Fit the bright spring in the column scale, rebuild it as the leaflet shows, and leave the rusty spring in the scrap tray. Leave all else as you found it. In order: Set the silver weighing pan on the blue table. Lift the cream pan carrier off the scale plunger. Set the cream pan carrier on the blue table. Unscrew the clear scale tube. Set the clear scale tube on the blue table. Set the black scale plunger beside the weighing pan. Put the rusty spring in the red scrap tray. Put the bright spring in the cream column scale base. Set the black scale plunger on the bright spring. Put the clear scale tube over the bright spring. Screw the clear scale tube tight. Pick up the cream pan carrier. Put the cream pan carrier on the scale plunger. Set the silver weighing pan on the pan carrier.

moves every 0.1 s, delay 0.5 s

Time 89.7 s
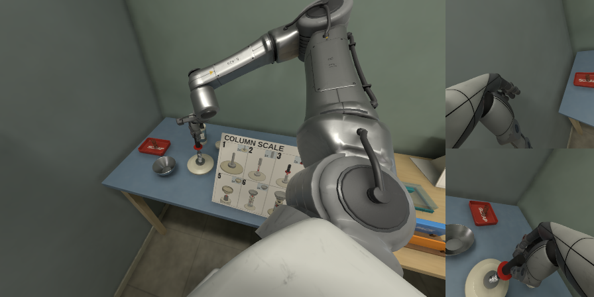C544 R471602380500600499458500591015t516535634i526566635m507565635r489547560e558508362 L366531313500600500563500423104t509510633i525388635m506387635r489387631e356522218 E461544

R501512498t500515495
R501512498t500515495
R501510498t500508498i499496499m500496499
R501506499t500501500i500499500m500500501
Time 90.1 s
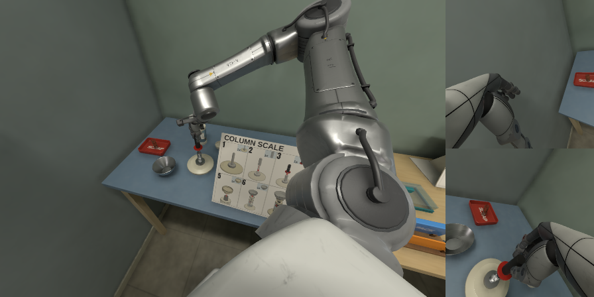C544 R471605379500600499458500591015t516535634i526566635m507565635r489547560e557509363 L366532313500600500563500423104t509510633i525388635m506387635r489387631e356522218 E461544

Rt500499500i500501500m500501500
hold
Rt500500499i500501500m500501500
Rt500499500i500501500m500502500
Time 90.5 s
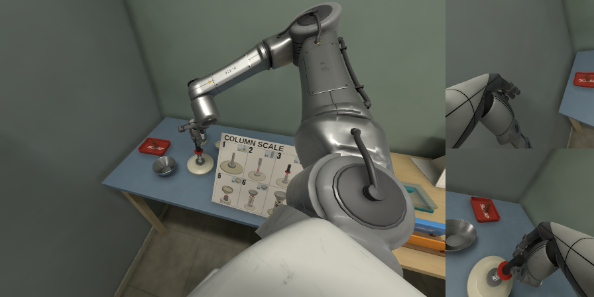C544 R471610379500600499458500591015t516535634i526566635m507565635r489547560e555512364 L366532313500600500563500423104t509510633i525388635m506387635r489387631e356522218 E461544

Rt499496500i500505500m500506500
Rt499491500i500508500m500510500r500498505
Ri500508500m500509500
Rt499496500r500499506
Rr500499506
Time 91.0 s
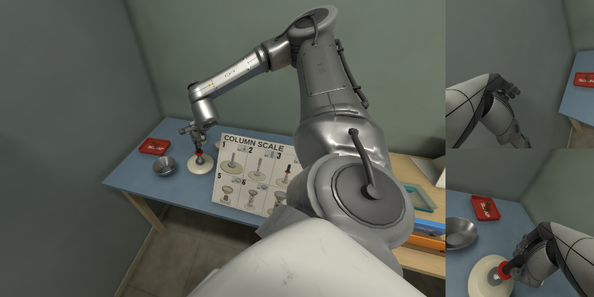C544 R471611379500600499458500591019t516532634i526568636m507567635r489547560e555512365 L366532313500600500563500423104t509510633i525388635m506387635r489387631e356522218 E461544

hold
R500492499r500499503
R500482499500500499500
R500470502501501499500t499496500i500504500m500504500r500499501
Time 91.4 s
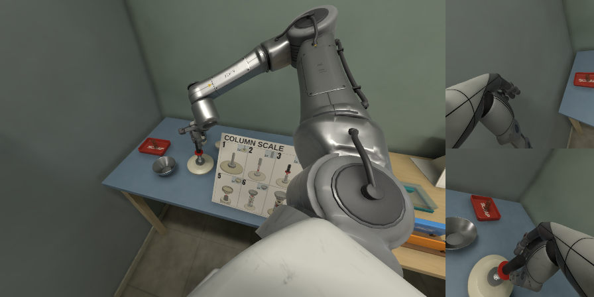C544 R471611379500600499458500591036t514524634i526577635m507577635r489545565e555512365 L366532313500600500563500423104t509510633i525388635m506387635r489387631e356522218 E461544

R500460507501502499500t499493500i500507500m500507500
R500467520500503500500t498490500i500510500m500510500e506488494
R499486535t498489500i500510500m500510500
R498506546500502500500t498490500i500510500m500510500
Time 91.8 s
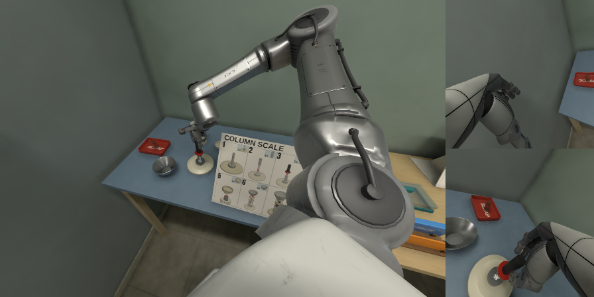C544 R471609379500600499458500591037t514524634i526578635m507578635r489544570e556511364 L366532313500600500563500423104t509510633i525388635m506387635r489387631e356522218 E461544

R498517548500503500500
R498520548
R499520546501502501500
R499520545501503501500
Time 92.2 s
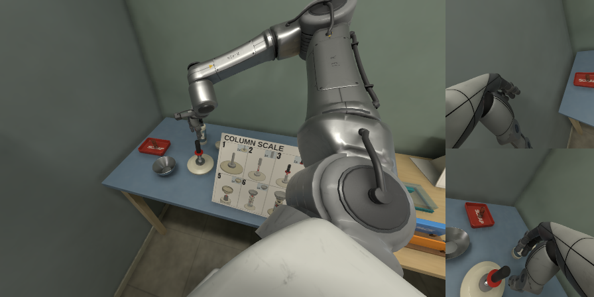C544 R470597385500600500461500592055t513515634i526587636m507587635r489543571e559507362 L366532313500600500563500423104t509510633i525388635m506387635r489387631e356523218 E461544

R499519543501503501500
R499517537
R499513528502501500500e484512505
R500507516
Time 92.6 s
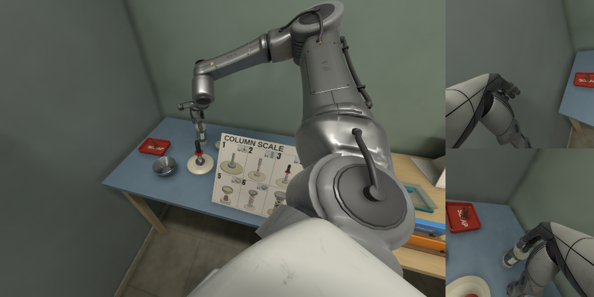C544 R470603405501600499463501593071t512508634i526595636m507595635r489543571e555513365 L366532313500600500563500423104t509510633i525388635m506387635r489387631e356523218 E461544

R500502505
hold
hold
hold
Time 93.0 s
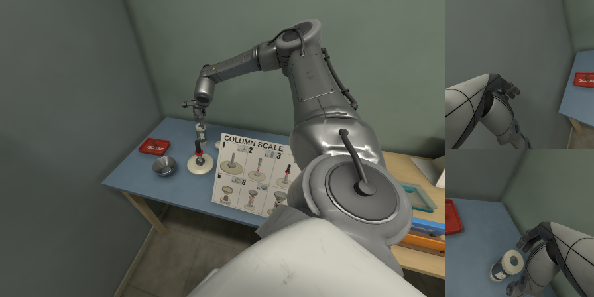C544 R469611422501600499466501594071t512507634i526595636m507595635r489543571e549520368 L366532313500600500563500423104t509510633i525388635m506387635r489387631e356523218 E461544

hold
hold
R500500499
hold
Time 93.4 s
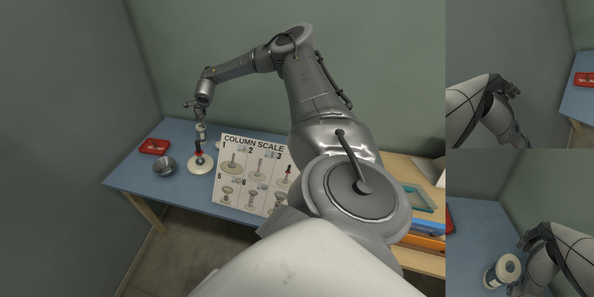C544 R469612425501600500467500594071t512507634i526595636m507595635r489543571e548520368 L366532313500600500563500423104t509510633i525388635m506387635r489387631e356522218 E461544

R500499498
hold
hold
R500507499
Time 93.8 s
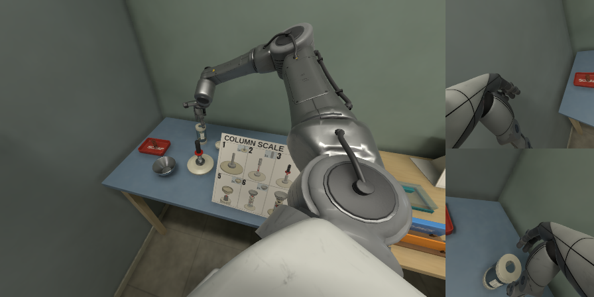C544 R469613425501600500467500594071t512507634i526595636m507595635r489543571e548520368 L366532313500600500563500423104t509510633i525388635m506387635r489387631e356523218 E461544

R499515498500500501500t500502500i500499500m500498500
R499519498t501506500i500496500m500495500
R500515499m500495500
R500509499t501504500i500495500m500495500
Rt501504500i500495500m500495500
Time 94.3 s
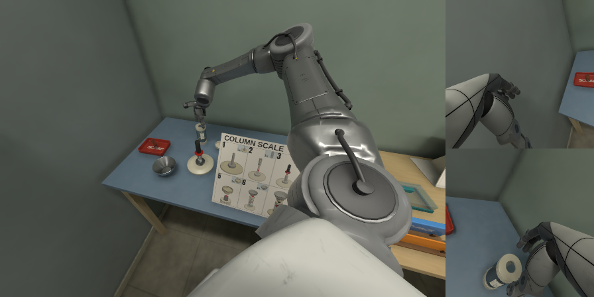C544 R469613425501600500467500594071t512507634i526595636m507595635r489543571e547521368 L366532313500600500563500423104t509510633i525388635m506387635r489387631e356523218 E461544

Ri500495500m500495500
Rt501504500i500495500m500495500
Rt500499500i500495500m500495500
Ri500495500m500500499
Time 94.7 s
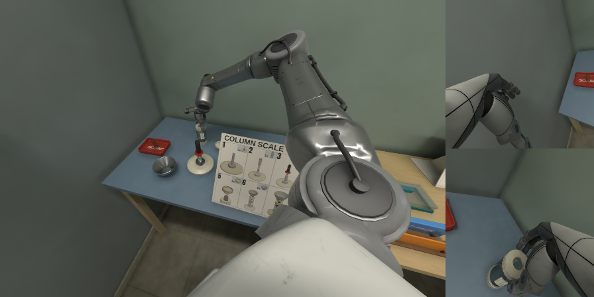C544 R468620425500600500467500594061t512513634i526590636m507589635r489543571e546524369 L366532313500600500563500423104t509510633i525388635m506387635r489387631e356522218 E461544

Rt501509500m500496499
Rt503530495i499489498m500488497r500501497
Rt505546486i498480495m499479493r500500497
Rt505549483i497476494m499476492r500500497
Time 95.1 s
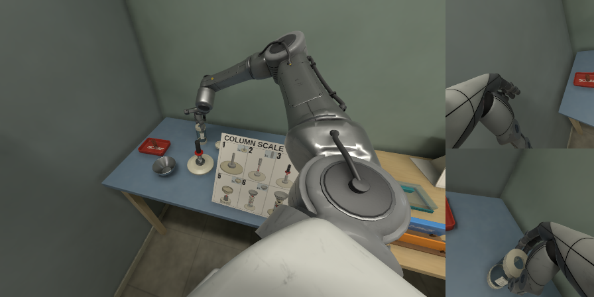C544 R468620425500600500467500594054t513514634i526584636m507584636r489543571e545524369 L366532313500600500563500423104t509510633i525388635m506387635r489387631e356523218 E461544

Rt505549482i497473493m499473491r500500497
Rt505548482r500500497
Rt505548482m500474491r500500497
Rt505548482r500501497
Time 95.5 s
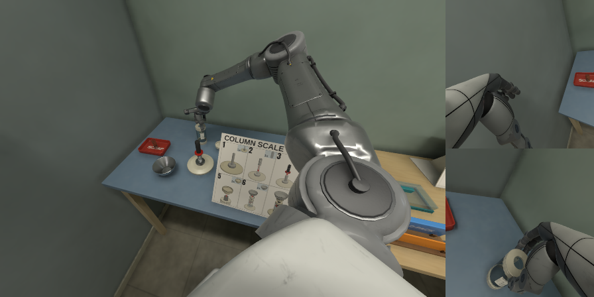C544 R468620425500600500467500594049t513518634i526583636m506583635r489544569e545524369 L366532313500600500563500423104t509510633i525388635m506387635r489387631e356523218 E461544

R501498498t505548482r500501497
Rt505548482r500501497
Rt505548482r500501498
Rt505548482i496473493
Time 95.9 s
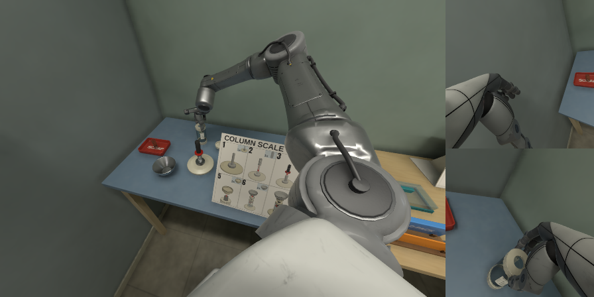C544 R468620425500600500467500594048t513518634i527583636m506583635r489544565e545524369 L366532313500600500563500423104t509510633i525388635m506387635r489387631e356523218 E461544

Rt505548482r500501499
Rt505548482r500501499
R501492499500499500500t505548482
R501480499500497500500t505548482
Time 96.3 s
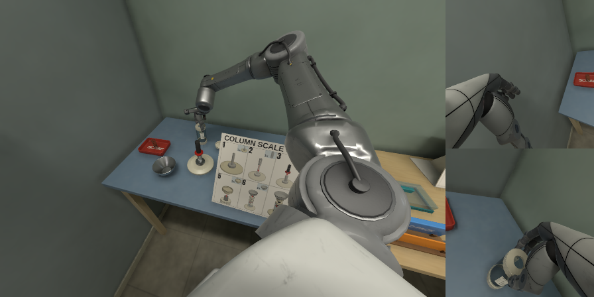C544 R468620425500600500467500594048t513518634i527583636m506583635r489545561e546524369 L366532313500600500563500423104t509510633i525388635m506387635r489387631e356523218 E461544

R500464498500492500500t505548482
R501451495500487500500t505548482
R501445490499484500500t505548482
R502445482499483501500t505548482
R502450472500482501500t505548482
R502456462500482500500t505548482e525486489
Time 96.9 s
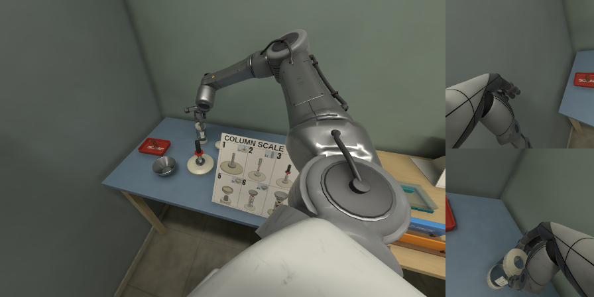C544 R469615425500600500464500593048t513518634i527583636m506583635r489546560e549521368 L366532313500600500563500423104t509510633i525388635m506387635r489387631e356522217 E461544

R502461455499483500500t505548482e523487489
R502465451499483500500t505548482e522490489
R503467450499482500500t505548482e521492489
R503468449499482500500t505548482
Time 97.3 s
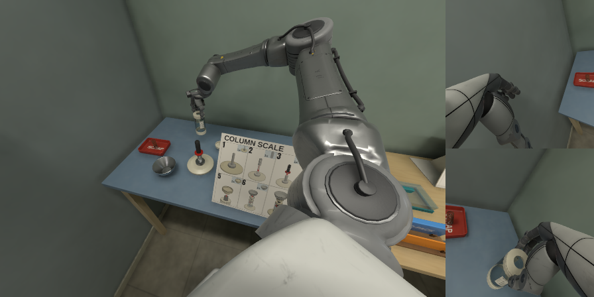C544 R469594420500600500444500583048t513518634i527583636m506583635r489546560e561515364 L366532313500600500563500423104t509510633i525388635m506387635r489387631e356523218 E461544

R503474450499483500500t505548482
R502485451499483499500t505548482
R501499461499485499500t504548482
R501514477499488500500t504548482
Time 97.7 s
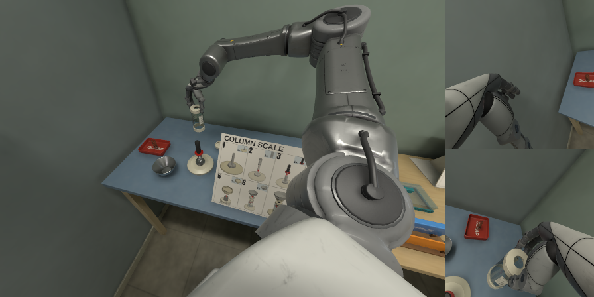C544 R469579402499600501426499567048t513518634i527583636m506583635r489546560e571510359 L366532313500600500563500423104t509510633i525388635m506387635r489387631e356523218 E461544

R501518491498492500500t504548482
Rt504548482
Rt504548482
Rt504548482
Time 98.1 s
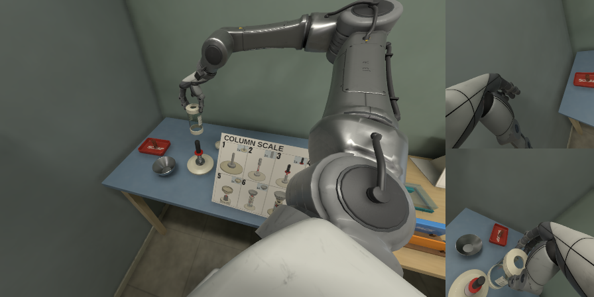C544 R470570383500600501412499547048t513518634i527583636m506583635r489546560e578509356 L366532313500600500563500423104t509510633i525388635m506387635r489387631e356523218 E461544

R500499497t504548482
R500504497t504548482
R499512498t504548482
R499522498t504548482
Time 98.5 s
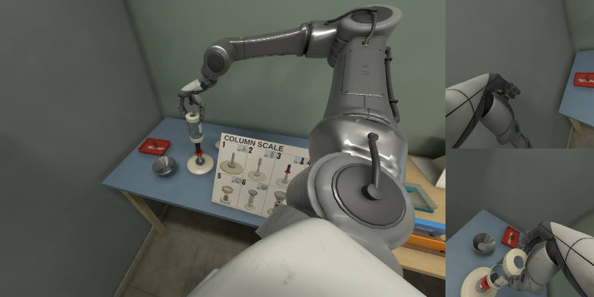C544 R470576379500600500408500538048t513518634i527583636m506583635r489546560e578511356 L366532313500600500563500423104t509510633i525388635m506387635r489387631e356523218 E461544

R500530498t504548482
R501535498t504548482e491507507
R501537498t504548482m501474491e490507507
R500534498t504548482
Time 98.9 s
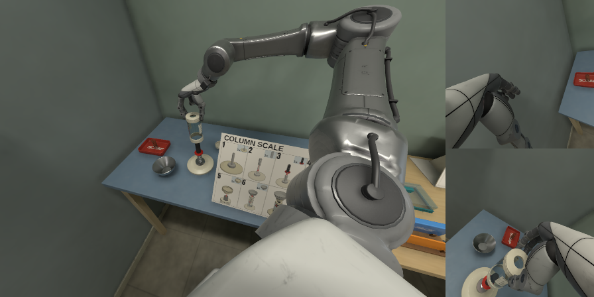C544 R470577379500600499408500538048t513518634i527583636m506583635r489546560e578512357 L366532313500600500563500423104t509510633i525388635m506387635r489387631e356523218 E461544

R501531498t504548482
R501527498t504549481
R501525499t504549481
R500523499t504549481
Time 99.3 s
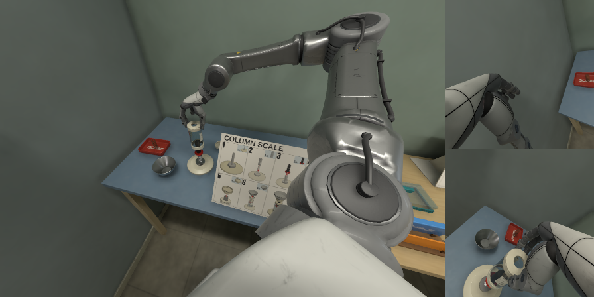C544 R470590379500600499408500538048t513518634i527583636m506583635r489546560e575515359 L366532313500600500563500423104t509510633i525388635m506387635r489387631e356523218 E461544

R500520499t504549482
R500514499t504549482
Rt504549482
R500500498t505549481
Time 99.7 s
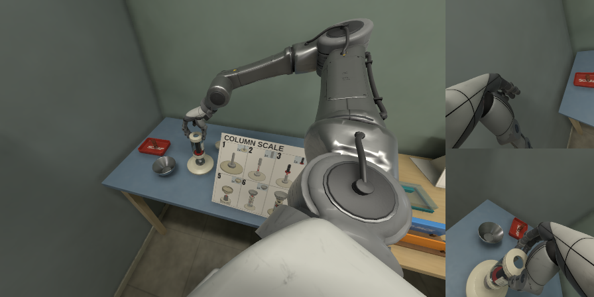C544 R470603379500600499408500538049t513518634i527582636m508583635r489546560e573519361 L366532313500600500563500423104t509510633i525388635m506387635r489387631e356522218 E461544

R500498498t505549481
Rt505549481
R500500499t505549482
R499502500t505549482
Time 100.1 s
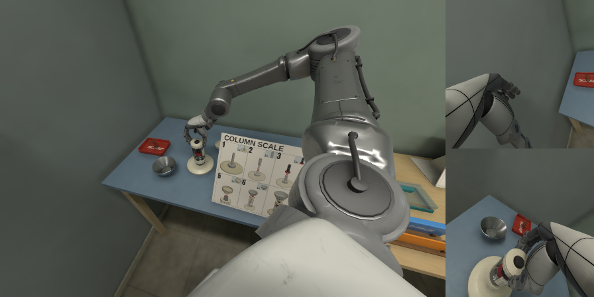C544 R470611379500600499408500538049t513518634i527582636m508583635r489546560e571521363 L366532313500600500563500423104t509510633i525388635m506387635r489387631e356522218 E461544

R499503501t505549482
R500504500t505549482
R501504499t505549482
R502504497t505549482
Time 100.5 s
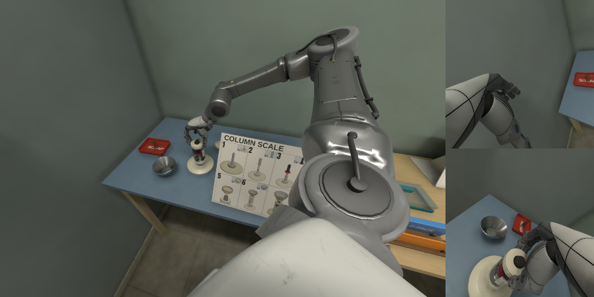C544 R470611379500600499408500538049t513518634i527582636m508583635r489546560e571521363 L366532313500600500563500423104t509510633i525388635m506387635r489387631e356522218 E461544

Rt505549481m498474491
R501500498t506549482i495474493
Rt506549481
Rt506549481
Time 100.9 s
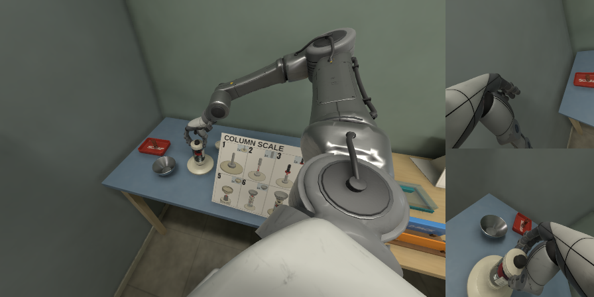C544 R470613380500600499408500538049t513518634i527582636m508583635r489546560e570522363 L366532313500600500563500423104t509510633i525388635m506387635r489387631e356522218 E461544

Rt506549482
R501501498500507499500t506549482
R501501498500519499500t506549482
R501501498501529499500t506549482
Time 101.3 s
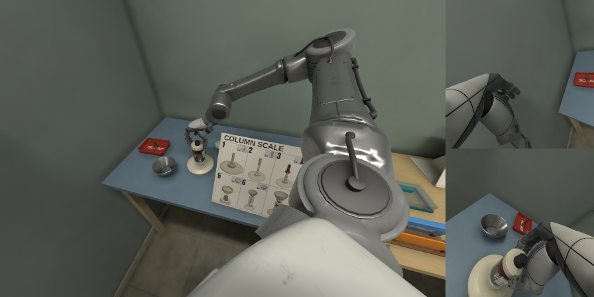C544 R470613379499600500408499538049t513518634i526582636m507583635r489546560e570522363 L366532313500600500563500423104t509510633i525388635m506387635r489387631e356523218 E461544

R501501498501534499500t506549482
R500501498501542499500t506549482
R500501499500552499500t506549482
R500500499500558499500t506549482
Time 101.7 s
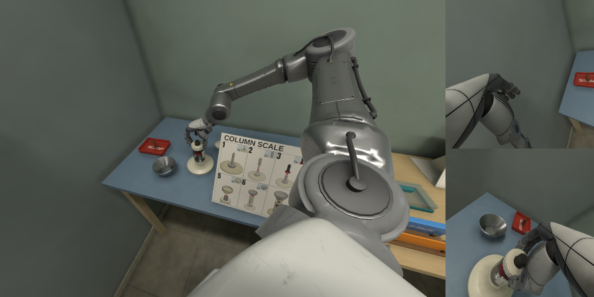C544 R470613379499600499413500549049t513518634i526583636m507583635r489546560e569521363 L366532313500600500563500423104t509510633i525388635m506387635r489387631e356523218 E461544

R500500499500559499500t506549482e441509511
R500500499500559499500t506549481
R500500499500558499500t506549482
R500500499500558499500t506549482
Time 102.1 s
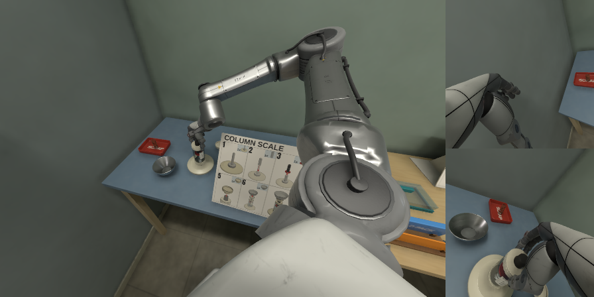C544 R470614379499600500454500589049t513518634i526582636m507583635r489546560e560522367 L366532313500600500563500423104t509510633i525388635m506387635r489387631e356523218 E461544

R501500499500559499500t506549481e457517501
R501500499499559500500t506550481e461509498
R501500499499559500500t506549481e464498495
R500500499500558500500t506549481e473502496
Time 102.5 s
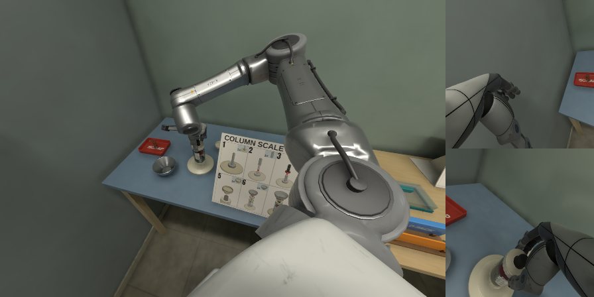C544 R471614380499600500535500594049t513517634i526582635m507582635r489546560e539526370 L366532313500600500563500423104t509510633i525388635m506387635r489387631e356523218 E461544

R500500499500558500500t504541488i497479495m500480494e481505497
R501500499499559501500t501516498i499492499m500492499
R501500500500556501500t500499500i500501500m499500500
R501500500500537501500m500501500e503513503
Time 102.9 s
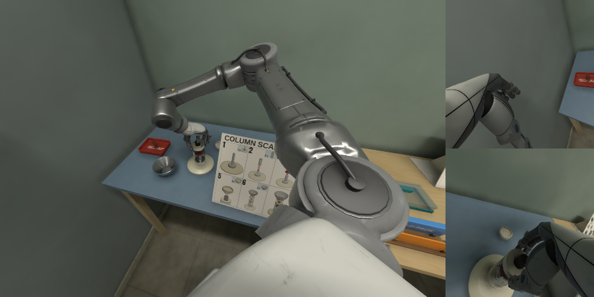C544 R471614379500600501593500537049t513517634i526582635m507582635r489546560e524529369 L366532313500600500563500423104t509510633i525388635m506387635r489387631e356523218 E461544

hold
R500498499t500501500i500501500m501500500
R500498498500497501500t500499500i500503500m500502500
R500498498500479501500t499495499i499506500m500506500r500499503
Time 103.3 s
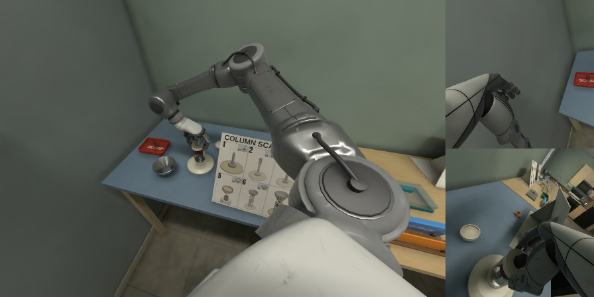C544 R471613379501600501591500458051t513516634i526583636m507583635r489546560e521533369 L366531313500600500563500423104t509510633i525388635m506387635r489387631e356522218 E461544

R500499498500458500500t499492499i499509500m500510500r500499506
R500498498500445500500t499496500i500506500m500507500r500499506
R500498498500442499500i500502500m500502500r500499506
R501498499501442499500t500502501i500498500m500498500r500498505e502479496
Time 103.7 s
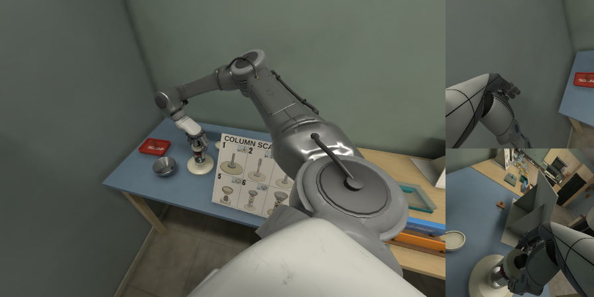C544 R471614379500600501587500450056t513514634i526586636m507586635r489546560e522534370 L366532313500600500563500423104t509510633i525388635m506387635r489387631e356523218 E461544

R501499500501442499500t500502500m500497500
R501498500501442500500
R501498499500443500500r500500501
R501499499500443500500e531483498
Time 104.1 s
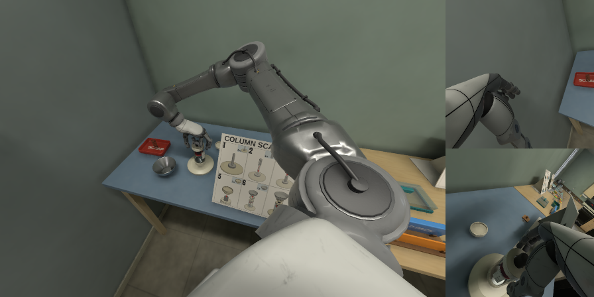C544 R471614379499600500599501514069t512508634i526593636m507594635r489545567e521528369 L366532313500600500563500423104t509510633i525388635m506387635r489387631e356523218 E461544

R501499499501442500500
R502498499501442500500
R502498499500443500500
R502499499500443500500e549494493
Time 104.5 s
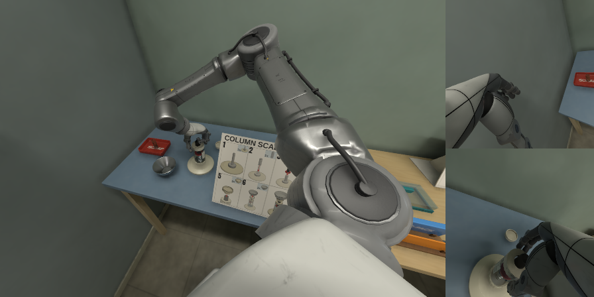C544 R470614379500600500557500582065t512510634i525591636m507591635r489543571e529519368 L366532313500600500563500423104t509510633i525388635m506387635r489387631e356523218 E461544

R502499499500444501500t500502500i500499500m500498500
R501499499500454501500t501505500i500496500m500495500
R501498500500466501500t501505500i500496500m500495500e517495495
R500499500499474501500t501505500i500495500m500495500e504491496
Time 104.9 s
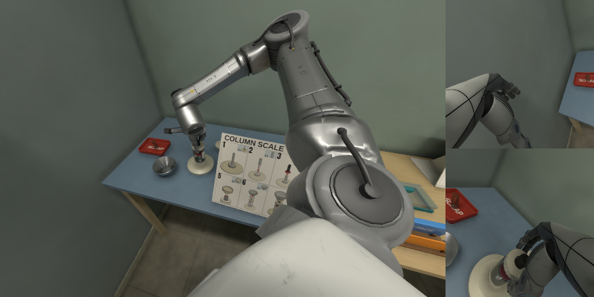C544 R470614379501600500479500598065t512510634i525591636m507591635r489543571e547514366 L366532313500600500563500422104t509510633i525388635m506387635r489387631e356523218 E461544

R500499499499476501500t501504500i500495500m500498500
R500499499499479501500t501504500i500495500m500500499
R501498500500487502500t500509499m500494498e506506501
R501498500500495502500t502528494i499487497m500485496r500500497
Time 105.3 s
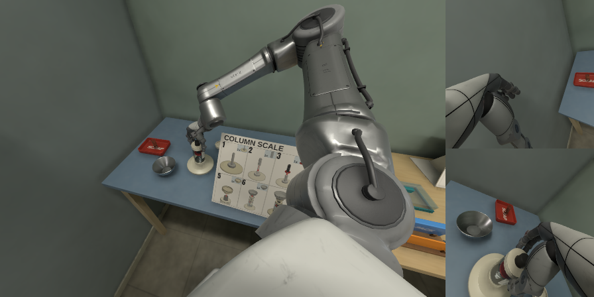C544 R470614379501600501423500564057t513514634i526588636m507587636r489543571e559512363 L366532313500600500563500423104t509510633i525388635m506387635r489387631e356523218 E461544

R501499500499498501500t505545486i498478495m499478494
R500499499499501500500t505547483i497476494m499476492r500500497
R500499498500510500500t505548482i497474494m499474492r500500497e491495500
R500499498500519500500t505548482r500500497
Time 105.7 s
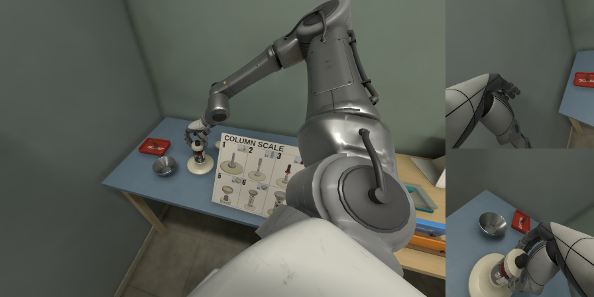C544 R471614379500600501408500539052t513517634i526585636m507585635r489543571e561510362 L366532313500600500563500423104t509510633i525388635m506387635r489387631e356523218 E461544

R500499499500523500500t505547482r500500497
R500499499500525500500t505548482r500501497
R500499499500529500500t505548482r500501497
R500499499500541500500t505548482r500501497e472505508
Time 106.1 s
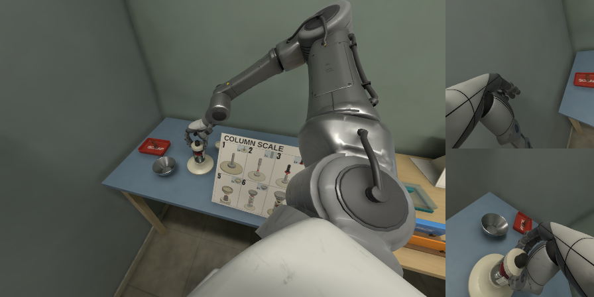C544 R470614379500600500410500543049t513519634i526584635m506584635r489543567e561510362 L366532313500600500563500423104t509510633i525388635m506387635r489387631e356523218 E461544

R500499500501552500500t505548482r500501498
R500499500501558500500t505548482e446505508
R500499499501559500500t505548482r500502499
R500499499501559499500t505549481
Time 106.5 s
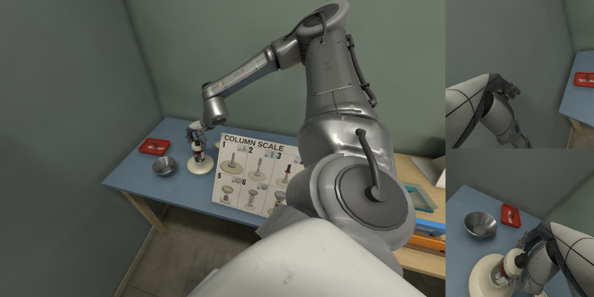C544 R470614379500600500430500572049t513519634i527583635m506584635r489544563e559511363 L366532313500600500563500423104t509510633i525388635m506387635r489387631e356522218 E461544

R501499499500559499500t505549481
R501499499500559499500t505548481e455516501
R501499499500559499500t505548481
R501499499500559500500t505548481
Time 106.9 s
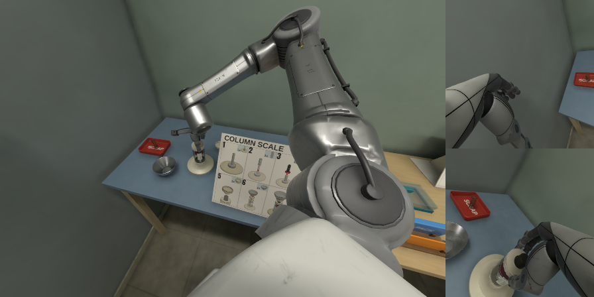C544 R470614379499600500500500600048t513519634i527583635m506584635r489546561e541513367 L366532313500600500563500423104t509510633i525388635m506387635r489387631e356523218 E461544

R502499499500559500500t505548482
R502499499500558500500t505548482
R501499498500557500500t503533491i497483497m500483496
R501499498500557501500t500508499i499496500m500496500e500523504
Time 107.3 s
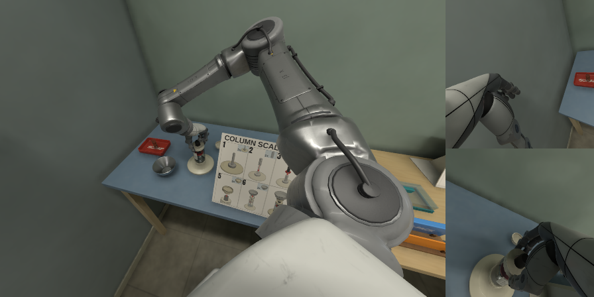C544 R471614379500600501574500567048t513519634i527583635m506584635r489547560e525519367 L366532313500600500563500423104t509510633i525388635m506387635r489387631e356522218 E461544

R501499498500551501500t500499500i500501500m499500500
R501499498500530501500m499500500
Ri500501500m500501500
Rt500501500i500501500
